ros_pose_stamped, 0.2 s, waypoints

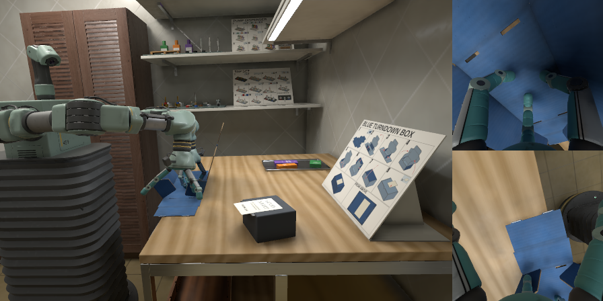R 586 -247 907, -7 -25 -97, -70 71 -13, 142, tips 0 -109 127, 96 55 129, -96 54 129. L 577 15 868, 0 0 -100, 100 -1 0, 47, tips 0 31 147, 27 -17 146, -27 -15 146. Base. Camera 780 -1042 1218, -5 98 -20, 100 4 -4
right_pose: {position: {x: 0.5863, y: -0.2466, z: 0.9071}, orientation: {x: 0.370, y: -0.920, z: 0.103, w: 0.081}}
right_gripper: {position: 0.1421}
right_thumb: {thumb_x: 0.0000, thumb_y: -0.1090, thumb_z: 0.1270}
right_index: {index_x: 0.0960, index_y: 0.0550, index_z: 0.1288}
right_middle: {middle_x: -0.0957, middle_y: 0.0544, middle_z: 0.1288}
left_pose: {position: {x: 0.5773, y: 0.0154, z: 0.8676}, orientation: {x: 0.712, y: 0.702, z: 0.001, w: 0.000}}
left_gripper: {position: 0.0467}
left_thumb: {thumb_x: 0.0000, thumb_y: 0.0314, thumb_z: 0.1466}
left_index: {index_x: 0.0272, index_y: -0.0166, index_z: 0.1465}
left_middle: {middle_x: -0.0271, middle_y: -0.0146, middle_z: 0.1465}
base: {forward: 0.0000, left: 0.0000, turn_left: 0.000}

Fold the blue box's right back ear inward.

right_pose: {position: {x: 0.5679, y: -0.2092, z: 0.9066}, orientation: {x: 0.317, y: -0.939, z: 0.094, w: 0.090}}
right_thumb: {thumb_x: 0.0000, thumb_y: -0.1092, thumb_z: 0.1276}
right_index: {index_x: 0.0959, index_y: 0.0549, index_z: 0.1289}
right_middle: {middle_x: -0.0966, middle_y: 0.0559, middle_z: 0.1276}
left_pose: {position: {x: 0.5766, y: 0.0167, z: 0.8558}, orientation: {x: 0.711, y: 0.703, z: 0.003, w: 0.001}}
left_gripper: {position: 0.0551}
left_thumb: {thumb_x: 0.0000, thumb_y: 0.0311, thumb_z: 0.1469}
left_index: {index_x: 0.0329, index_y: -0.0204, index_z: 0.1487}
left_middle: {middle_x: -0.0321, middle_y: -0.0166, middle_z: 0.1485}
base: {forward: -0.0002, left: 0.0001, turn_left: 0.000}
